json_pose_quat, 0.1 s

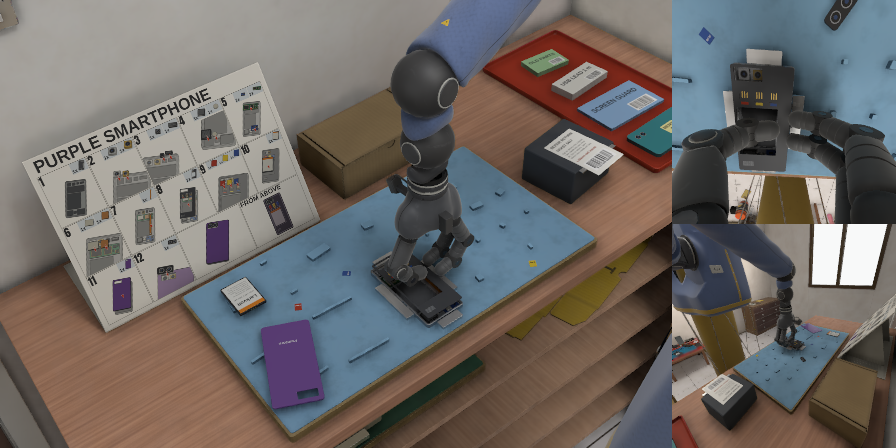R 602 -35 40, -1 1 -100, -11 -99 -1, 8, tips 0 -17 159, 15 14 160, -15 14 160. Camera -46 645 1034, 58 -45 -68, -67 -74 -8
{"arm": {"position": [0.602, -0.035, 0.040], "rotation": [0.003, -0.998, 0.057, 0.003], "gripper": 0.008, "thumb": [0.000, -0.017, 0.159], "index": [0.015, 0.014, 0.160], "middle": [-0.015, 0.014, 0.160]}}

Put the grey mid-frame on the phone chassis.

{"arm": {"rotation": [0.004, -0.998, 0.059, 0.003], "gripper": 0.000, "thumb": [0.000, -0.012, 0.156], "index": [0.015, 0.011, 0.158], "middle": [-0.015, 0.011, 0.158]}}
